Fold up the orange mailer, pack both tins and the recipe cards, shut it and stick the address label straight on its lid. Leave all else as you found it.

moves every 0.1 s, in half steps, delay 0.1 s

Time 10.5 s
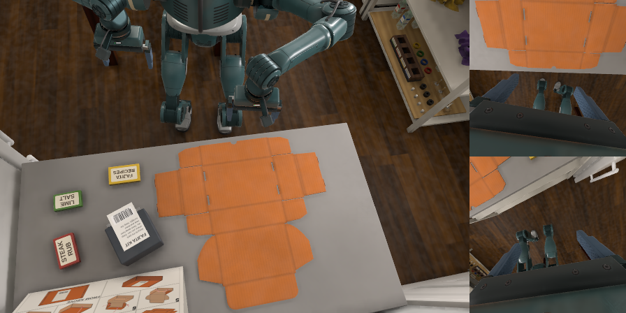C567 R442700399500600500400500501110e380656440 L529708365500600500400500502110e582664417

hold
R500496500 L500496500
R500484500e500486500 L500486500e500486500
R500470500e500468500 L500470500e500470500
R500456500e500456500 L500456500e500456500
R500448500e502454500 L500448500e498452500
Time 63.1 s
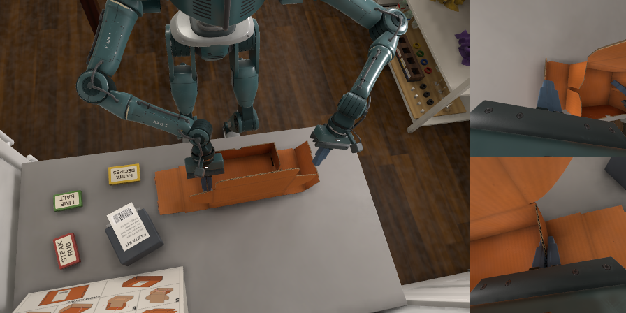C567 R501756324511582444402500481003e424697377 L587739345471587459406466494000e631684437

L523550505501510523500
L492556498499506516500e493522496
L473560494499504512500e487524485
L463556492
L467544493
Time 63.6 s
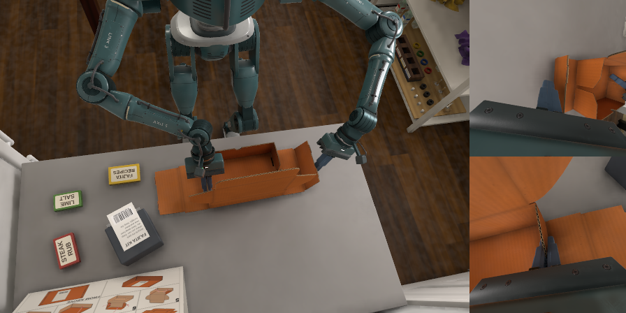C567 R501756324511582444402500481003e424697377 L585753345457581461412453499000e629690436

L480524496
hold
hold
L500500500
L498500500
L490498498
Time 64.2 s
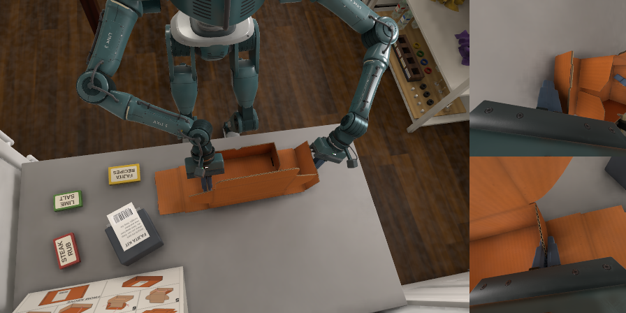C567 R501756324511582444402500481003e424697377 L583756344457582461412453499000e628692435

L483494494500500500510
L483482494500500500507
L485472495500500500516
L487466495
L485466493500502502528
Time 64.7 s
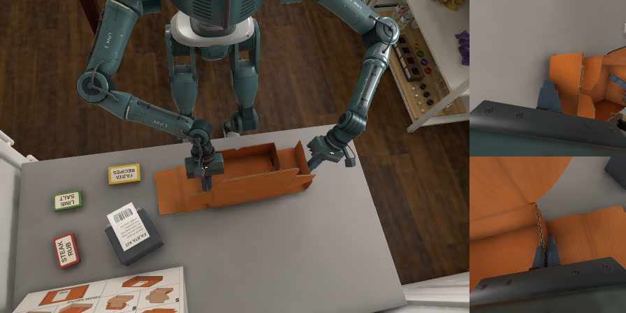C567 R501756323511582444402500481003e424697377 L580751343458582461411453499006e628690434

L482468490499502504500
L476470489499502504521
L470472487499502504500
L468478487499502506500
L477488491
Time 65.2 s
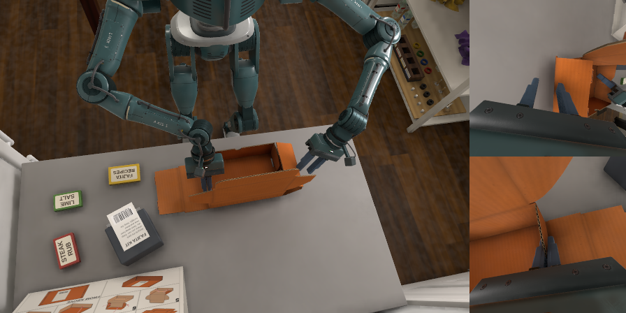C567 R501756323510582444402499481003e425697377 L574743341454580461413451501036e627689431

hold
hold
hold
L498504500497506514504
L496506499494510527506
L494508499492512535500
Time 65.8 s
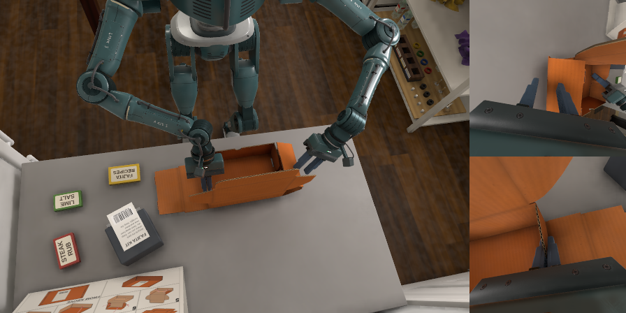C567 R501756323510582444402499481003e425697377 L573743341448576461417445504042e627691432

L489504495492514535497
L483500494492514535500
L479496493494510529496
L473492492495504513500
L469490491497498495500e502488490
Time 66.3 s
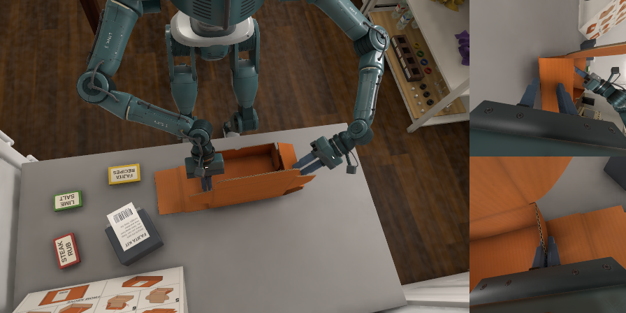C567 R501756323510582444402499481003e425697377 L569742340425555464437424515036e623699432

L463488490498492479500
L466488488499490469500
L466490488497488467500
L468494487495486468507
L468496485494486470500
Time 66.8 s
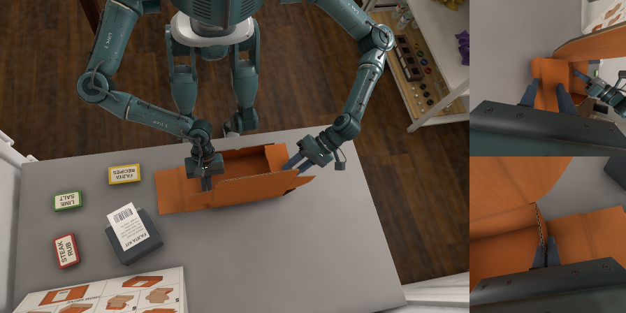C567 R501756323510582444402499481003e424697377 L561740337442569457421440511036e624691427

L468500485494488472516
L470506485493488476500
L478510487494490482500
L488506491494494489500
hold
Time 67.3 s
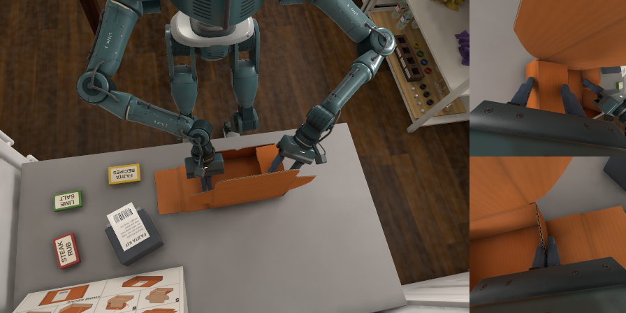C567 R501756323510582444402499481003e425697377 L554740334462576448409458505054e621690421

L498502498500500500500
hold
L500502498
L498504498498500500508
L495514493495498495500
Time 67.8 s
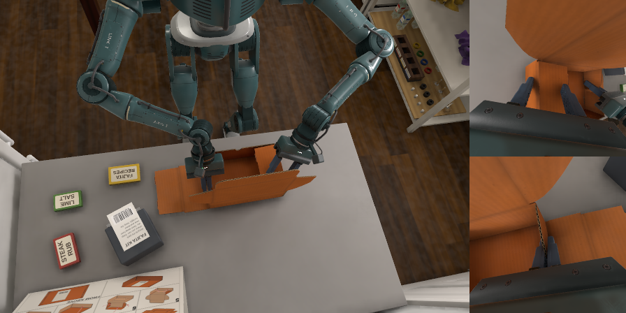C567 R501756323510582444402499482003e425697377 L553740334463576447409459505054e621690420

L490526488490494488500
L492532490492490480494
L495532497495486474483
L497534505502484474500
L496536509505482477490
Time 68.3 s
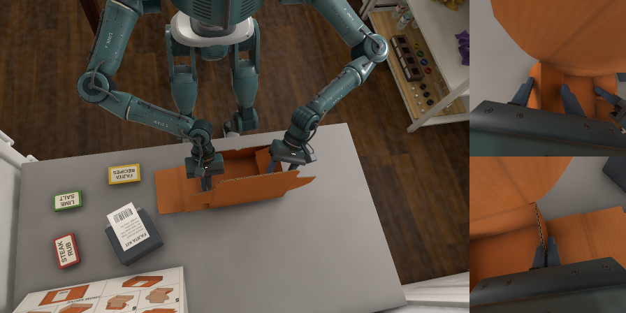C567 R500756323509582444402498482003e425697377 L554745332481578440403476499047e616694417

L500530508507482477490
L502524509507484479490
L506518510506486481490e476498476
L507512508506488483490
L509510504506492489490
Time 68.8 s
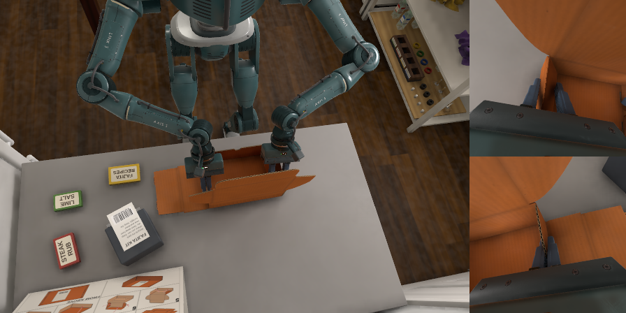C567 R500756323509582444402499481003e425697377 L556750334507581442402497483026e610694411

L510510502505496497490
L508508502502500500490
L504504501502500500490
L504502501502500498491
L502500500502500498493
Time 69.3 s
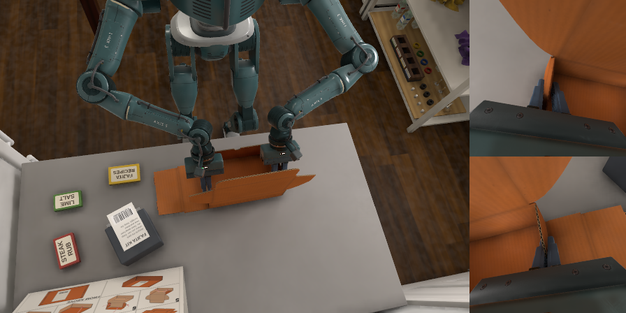C567 R500756323510582444402499481003e424697377 L557750334511581443402500480014e610694411

L500500500502502500493
L500500500502502500494
L498502500502500500494
L498502500502500500494
L498502500502502500495
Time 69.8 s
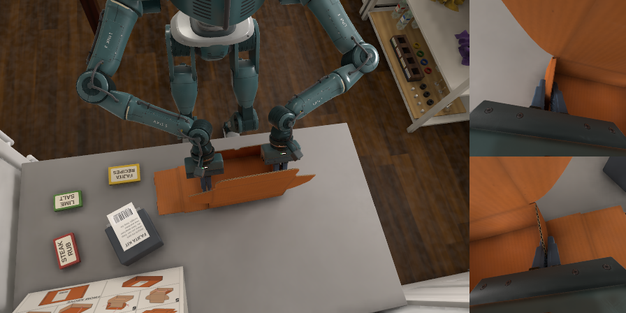C567 R500756323510582444402499481003e424697377 L558750334511581443402500480010e610694411

hold
hold
hold
hold
hold
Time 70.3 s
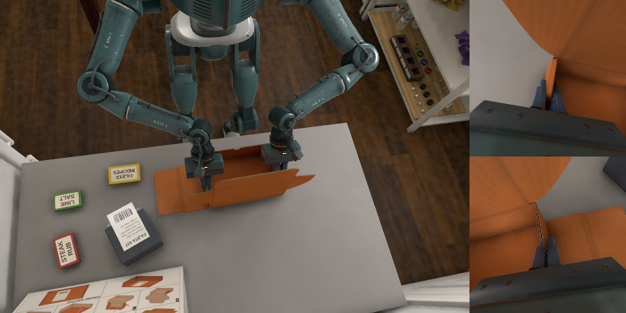C567 R500756323510582444402499481003e424697377 L558750334511581443402500480009e610694411

hold
hold
hold
hold
hold
